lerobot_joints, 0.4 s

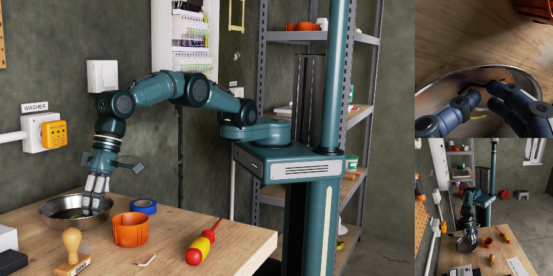R joints -20 -14 60 43 7 55 -44, 619 371 35, 24 29 -93, 21 92 34, 5, tips 0 -10 122, 10 9 123, -10 9 124. Torso joints 662. Camera 604 1202 352, -26 -94 -20, -96 26 1
{"j1.pos": -20.1, "j2.pos": -14.5, "j3.pos": 60.2, "j4.pos": 43.2, "j5.pos": 7.0, "j6.pos": 55.2, "j7.pos": -43.8, "grip.pos": 4, "thumb_x.pos": 0.0, "thumb_y.pos": -9.9, "thumb_z.pos": 121.9, "index_x.pos": 9.7, "index_y.pos": 8.9, "index_z.pos": 122.8, "middle_x.pos": -9.7, "middle_y.pos": 9.4, "middle_z.pos": 123.7, "t1.pos": 661.8}

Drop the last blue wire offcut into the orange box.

{"j1.pos": -20.0, "j2.pos": -14.5, "j3.pos": 60.9, "j4.pos": 43.2, "j5.pos": 7.2, "j6.pos": 54.6, "j7.pos": -44.1, "grip.pos": 5, "thumb_x.pos": 0.0, "thumb_y.pos": -10.0, "thumb_z.pos": 122.0, "index_x.pos": 9.7, "index_y.pos": 9.0, "index_z.pos": 122.7, "middle_x.pos": -9.7, "middle_y.pos": 9.1, "middle_z.pos": 123.7, "t1.pos": 661.8}
